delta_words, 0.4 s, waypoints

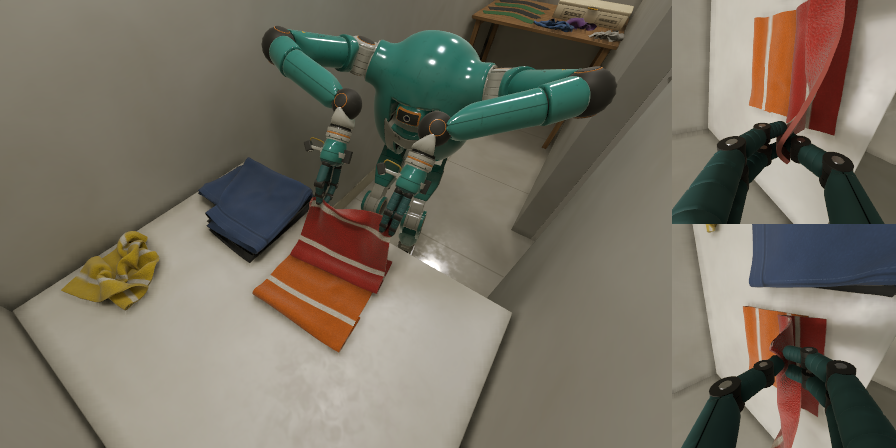R -27 551 558, -26 78 -57, 33 62 71, 0, tips 0 -8 146, 12 7 146, -12 8 146. L 133 539 453, -36 78 -51, 33 62 71, 0, tips 0 4 146, 12 -5 147, -12 -2 146. Base. Camera 1490, 2 76 65, 100 -2 0

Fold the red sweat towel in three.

R right 6 down 16 away 11 tipnear 1 tipleft 1t500529482i500479489m500479489 L right 6 down 13 away 12 tipnear 1 tipleft 1t500472481i500524486m500522488 B500500500
